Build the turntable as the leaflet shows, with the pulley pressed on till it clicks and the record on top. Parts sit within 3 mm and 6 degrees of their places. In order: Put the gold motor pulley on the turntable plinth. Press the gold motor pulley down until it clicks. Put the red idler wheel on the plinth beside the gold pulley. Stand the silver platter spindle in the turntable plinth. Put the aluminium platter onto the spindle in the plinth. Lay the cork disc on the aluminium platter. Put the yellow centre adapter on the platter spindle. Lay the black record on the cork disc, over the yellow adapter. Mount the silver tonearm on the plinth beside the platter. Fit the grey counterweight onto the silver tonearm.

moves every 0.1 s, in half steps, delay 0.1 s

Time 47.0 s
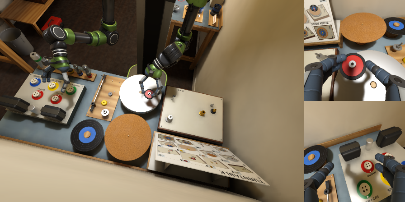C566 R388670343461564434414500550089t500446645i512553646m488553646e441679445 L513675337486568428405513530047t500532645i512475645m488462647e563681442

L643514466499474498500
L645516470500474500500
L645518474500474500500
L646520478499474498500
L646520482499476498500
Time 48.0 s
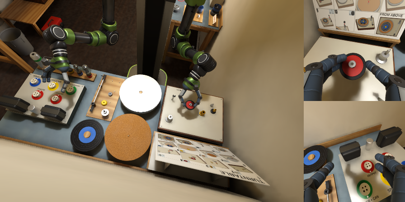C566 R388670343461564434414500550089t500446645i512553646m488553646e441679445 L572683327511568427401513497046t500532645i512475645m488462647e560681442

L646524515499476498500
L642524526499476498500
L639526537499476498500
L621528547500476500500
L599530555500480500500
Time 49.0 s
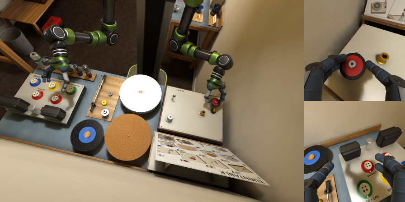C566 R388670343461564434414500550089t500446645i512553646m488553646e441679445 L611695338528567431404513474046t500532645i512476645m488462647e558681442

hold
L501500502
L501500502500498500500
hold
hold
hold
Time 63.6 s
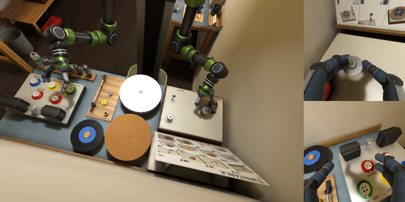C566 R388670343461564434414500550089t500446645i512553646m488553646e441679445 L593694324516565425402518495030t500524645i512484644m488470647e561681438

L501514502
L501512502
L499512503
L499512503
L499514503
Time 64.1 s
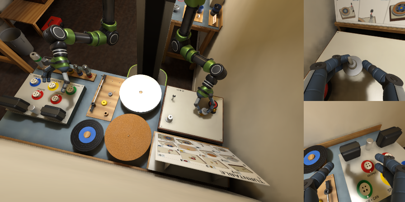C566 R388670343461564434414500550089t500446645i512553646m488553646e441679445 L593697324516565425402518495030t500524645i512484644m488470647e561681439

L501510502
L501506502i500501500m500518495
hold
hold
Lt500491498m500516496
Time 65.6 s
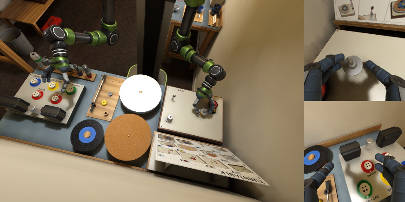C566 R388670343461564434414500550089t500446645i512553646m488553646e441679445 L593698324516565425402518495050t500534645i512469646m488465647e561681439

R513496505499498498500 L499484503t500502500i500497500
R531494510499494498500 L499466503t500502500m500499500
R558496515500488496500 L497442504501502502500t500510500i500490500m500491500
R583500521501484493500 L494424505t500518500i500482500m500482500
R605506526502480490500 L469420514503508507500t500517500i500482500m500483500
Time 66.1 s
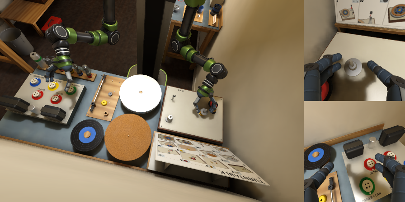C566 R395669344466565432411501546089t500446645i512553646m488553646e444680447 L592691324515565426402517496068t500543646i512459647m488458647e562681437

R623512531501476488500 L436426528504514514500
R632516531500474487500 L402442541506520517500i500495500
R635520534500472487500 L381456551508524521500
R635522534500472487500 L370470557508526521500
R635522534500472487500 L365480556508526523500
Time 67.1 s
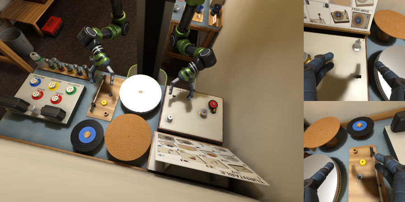C566 R448678356502569427402517513089t500446645i512553646m488553646e458680471 L546679342476571433404491525090t500554645i512447647m488447646e559680450

R627544531500474487500 L369528555508526521500
R615554528501474488500 L388548548506524522500
R593562525501476488500 L411566537505522520500
R563560517500482491500 L443572524503518516500
R538552511499488494500 L468564513503512512500
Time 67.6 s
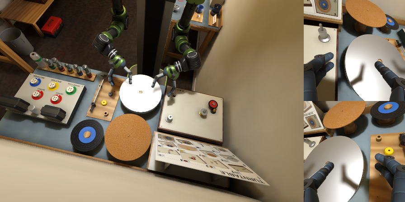C566 R470689361520568430403524497089t500446645i512553646m488553646e457678481 L524688351457569442411477539090t500554645i512447647m488447646e560679459

R518536505 L486544507
hold
L499510503
R501502502
hold
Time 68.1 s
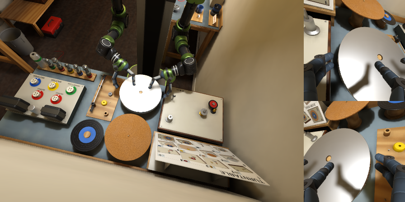C566 R473694361522568430404526494089t500446645i512553646m488553646e457678482 L522694352453568444413474542090t500554645i512447647m488447646e561678460

hold
hold
hold
R498500501
hold
hold
R498500501
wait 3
R501512502502500499500 L501512502
R504522503 L499524503
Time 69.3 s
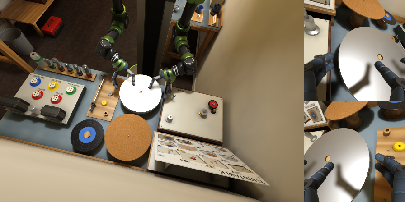C566 R472694361522568430404526494089t500446645i512553646m488553646e457678482 L522694352453568444413474542090t500554645i512447647m488447646e561678460

R510528502 L495530503
R514526502 L490528502
R520516500 L485518505
R523508498 L478510506
R525502497 L475502507
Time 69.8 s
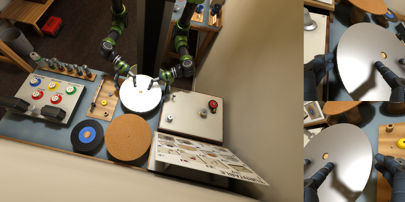C566 R475699361523568431404526494089t500446645i512553646m488553646e456678483 L520699352453568444413474541090t500554645i512447647m488447646e561678462

R527500496 L472498506
R527500496 L473498508
R527500496m500496501 L474498506
R522500496i500492501m500492501 L478500506i500508501m500508502
Ri500488502m500487502 Li500512501m500512502
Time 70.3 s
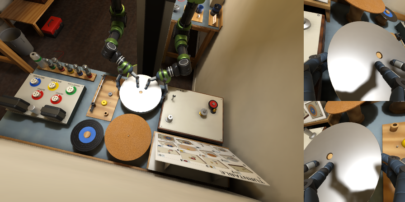C566 R479699360521569430403525495101t500446645i512564644m488564644e454678483 L516699353455568443412475540101t500554645i512436645m488436644e563678463

R512502497i500484503m500483503 Li500516502m500516503
Ri500481503m500480503 Li500520503m500519503
Ri500479503m500478503 Li500522503m500522503
Ri500476503m500475503 Li500524503m500524503
Ri500474503m500473503 Li500527502m500526503
Ri500472503m500471503 Li500528502m500528503
Ri500471503m500470503 Li500530502m500530502
Ri500469502m500468502 Li500532502m500531502
R512494497i500468502m500467502 L488494503i500533501m500533501
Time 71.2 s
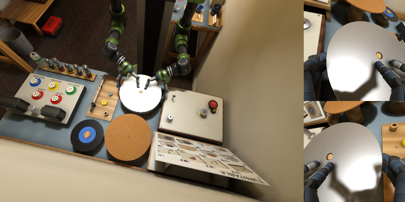C566 R478699360519569430403524496099t500446645i512562645m488562645e454678484 L516699353456569442411476540099t500554645i512437645m488437645e563678463

R512482497500494496500i500467501m500466501 L490482502i500535501m500534501
R511468499i500466501m500464501 L490468502i500536500m500536500
R511456499i500465500m500463500 L490456502i500537500m500537500
R509448500i500464500m500463500 L491450504i500538499m500538499
R510448502i500463499m500462499 L492448506i500538498m500538499
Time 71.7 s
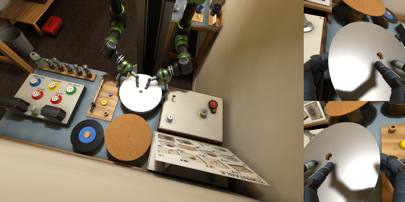C566 R478695360520570431403525496096t500446645i512559646m488559646e454678482 L517695352456569443411475539096t500554645i512441646m488441646e563678462

R510456502i500463498m500462498 L492456506i500538498m500538498
Ri500463498m500461498 Li500538497m500538498
Ri500463497m500462497
Rm500462497 L486490507499506503500i500536497m500537497
Ri500464497 Li500536497
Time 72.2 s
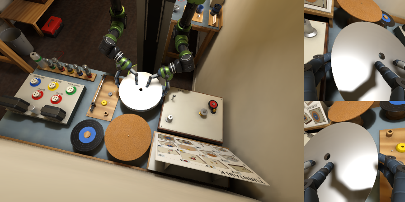C566 R477690360520570431403524497092t500446645i512555646m488555647e455678481 L518690352456569443411476539092t500554645i512445646m488445646e562678461

Ri500464497m500462496 L484492508m500537497
R519488498m500462496 L484490508i500537497
R523474493498492496500i500464497 L491478504499502503500
R534460482498486496500i500464497m500462496 L500462500499498503500m500537497
R554446464496480497500m500461496 L522448490500492504500m500538496
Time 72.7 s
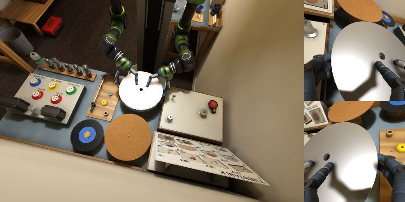C566 R477688359521570431403524496091t500446645i512554646m488555646e454679479 L519688352457569442410476538091t500554645i512446646m488446647e562678460

R577442447496474497500 L544444481498486505500
R601446433496470497500i500463496 L568448470498482505500i500537496
R622452425498468496500m500461495 L587456464497480504500
R634462424498466496500 L598464463499478503500
R643468424498464496500m500461495 L606470466499478503500
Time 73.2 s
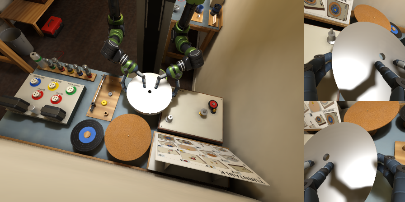C566 R493680346530570435405524481090t500446645i512553646m488554646e453681458 L535680345466569436406476523090t500554645i512447646m488446646e559679455

R648472429498464496500m500461495 L606476468500478504500
R649476432498464496500 L608480471498476505500m500538496
R652478438500464496500 L607484474497476504500
R656480442500464496500i500464497 L609486478497476504500
R659482448500464496500m500462496 L610486480498478501500
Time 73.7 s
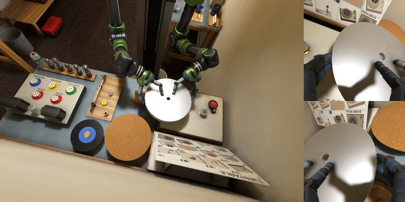C566 R518678331542571443410524463090t500446645i512552646m488553646e460677434 L561677339479569431403475504090t500554645i512447646m488446646e557680448

R659484452498464496500 L611488481499476503500
R661486458497464495500i500465497m500462496 L610488486498476501500
R664486463497464495500 L609490489497476504500
R665486469500464496500i500466497 L609492493496476502500i500537497
R665488476500464496500 L608494496496478502500
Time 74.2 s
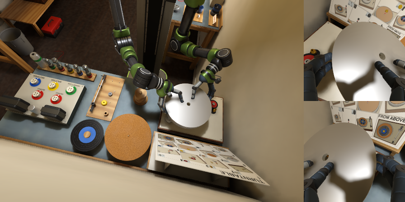C566 R546677320553571453419524446089t500446645i512551646m488552646e471667414 L586677336492570429404474485090t500554645i512447646m488447646e560681440

R662490484500464496500i500467497m500463496 L606496501496478502500
R654496490500466496500 L598500503496480502500
R628508500500472496500 L575514505496484502500
R596522508500478496500m500464496 L546526503496490502500i500535496
R562532515i500468498 L518534500
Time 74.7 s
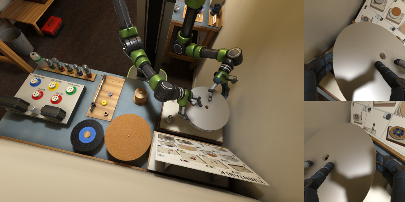C566 R571680315560571463430524433088t500446645i512551647m488552646e484654401 L608680338504570429408474470089t500554645i512448647m488448647e563681436

R540530519m500464497 L496532497m500536496
R527518520i500469498 L487522495
Rm500465497
Li500534496
R522490518i500469498 L482494495i500534497m500535496
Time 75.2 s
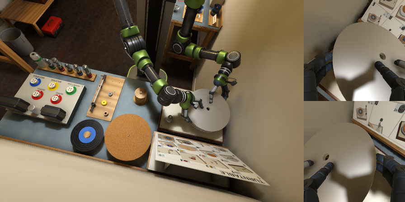C566 R573685315560571464431524432089t500446645i512552647m488552647e485652400 L610685338505570429409474468089t500554645i512448647m488448647e562681437

Li500533497
hold
R520490519497494495500m500465497 L480494496m500535497
R521494521i500470498 L483496497494506501500
R522502523497494493500 L483504497493506499500i500532497m500534497
R522508523 L483512497
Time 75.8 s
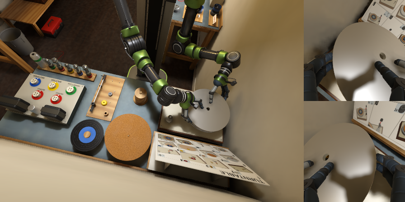C566 R573686315561570463431524432089t500446645i512552647m488552647e485653400 L610686338506570428409475468089t500554645i512448647m488448647e562681438

R521516521m500466497 L482518495
R520518519i500471498 L482522495
R520520519 L481522493i500531497
R520520519 L482522495
R520520519 L480522496m500533497
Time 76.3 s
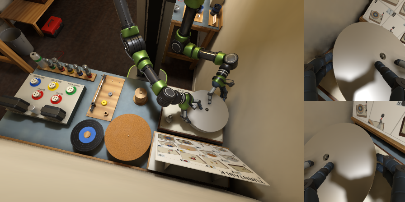C566 R573691315561569462431524432089t500446645i512552647m488553647e485653400 L610691338506569428408475468089t500554645i512448647m488448647e560681439

R520518519 L480520496
R518514520i500472498 L480518496
R518512520m500466497 L481516493i500530497
R520508519 L481510493
Lm500532497
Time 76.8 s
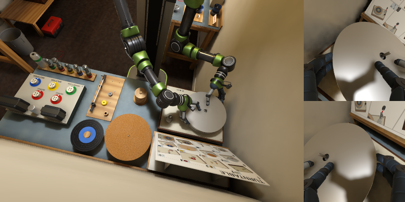C566 R573696315561569462431524432089t500446645i512552647m488553647e485653400 L610696338506569428408475468089t500554645i512448647m488448647e559681440

hold
R520496519501492497500i500473498m500467497 Li500529498m500532498
hold
hold
R508492512t500496500i500477499m500470498 L494496501t500504500i500525499m500528499
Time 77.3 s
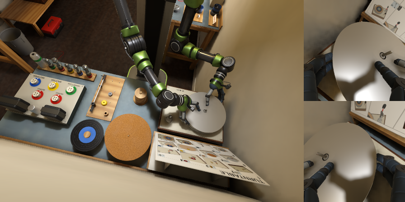C566 R573697315561569462431523431089t500446645i512552647m488553647e486652400 L610697338507569428408476468089t500554645i512448647m488448647e559681440

R495490504i500478500m500471499 L506494508i500524500m500527500
R486488498i500479500m500472499 L516492515i500523500m500526500
R481486493i500482500m500475499 L519488518i500520500m500522500
R485472496i500487500m500481499 L515472513i500514499m500516499
R488454499t500501500i500491500 L505454511498502501500t500499500i500510499
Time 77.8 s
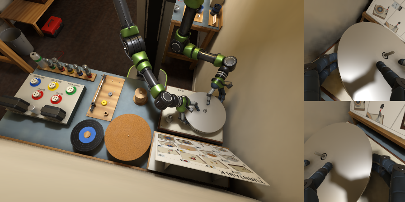C566 R571696314563569464433525430082t500442645i512542648m488542648e484651398 L613696340505568427408474470081t500557645i512460648m488460648e560681439

R487436500499502498500t500499500i500499501m500493500 L492432502498500501500t500507500i500495501m500497501
R478426495499506498500i500505500m500499500 L477422493t500514500i500478502m500483503
R450428483499512498500i500517499m500504500 L449422475499498503500i500472500m500478502
R421438473500518500500t500499500i500518499m500516500 L419432463500496504500i500473498m500475499
R395454465502522499500i500514499m500519499 L393446451499496507500m500481496
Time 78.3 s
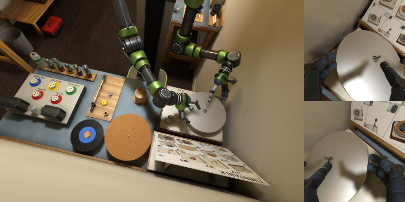C566 R566684312562568462431525432084t500442645i512547648m488538648e481654400 L609684339504568427408473470109t500570645i512443649m488446651e561681438

R381462458502526499500i500508499m500516499 L378458447498496505500i500490498
R377472458502526499500m500510499 L374468442496496506500m500494498
R376478456500526500500 L372474443496494506500m500497499
R376484456500526500500 L371478441497494508500
R375486455500526500500 L371482441
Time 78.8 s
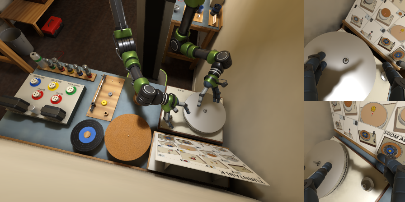C566 R543678303555569452420526446099t500441645i512558647m488557647e471659401 L586677327505568427411470466125t500571645i512430647m488430647e559681442

R375490455500526500500 L371484441498496505500
R373492456500526500500 L370486439498496505500
R373492456500526500500 L368488440498496505500
R373492456500526500500 L368490440497496508500
R375494455500526500500 L369490442497496508500
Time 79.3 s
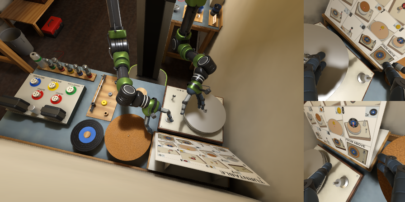C566 R518676293545569444412526461099t500441645i512558647m488558647e462661401 L560674315505568427413466463125t500571645i512430647m488430647e561681438

R375494455500526500500 L369492442497496508500
R375496455502526499500 L368492440498496505500
R373498456502526499500 L368494440498496505500
R373502456500528500500 L370496439498496505500
R376504456500528500500 L371498441499496507500
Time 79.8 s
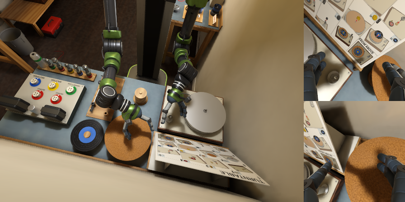C566 R492676284535569437406527477099t500441645i512558647m488558647e454659399 L534673302504567426416462461125t500571645i512430647m488430647e559680425

R379508457500526500500 L371504441499496507500
R381512458500526500500 L374508442499494507500
R394524463500524500500 L386518450498496505500
R412532468500520500500 L403528457498496505500
R442536481500514500500 L434534471
